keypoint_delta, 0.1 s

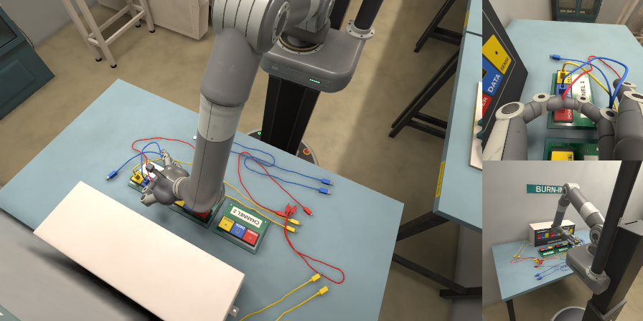R -274 761 340, -69 62 36, 47 0 88, 0, tips 0 -10 155, 30 100 174, 0 6 157, -30 99 175. Base. Camera 839, 1 87 49, 100 -1 0

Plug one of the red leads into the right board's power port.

R500502499496498495501498505t500489503i500523484m500512502r500523484 B500500500
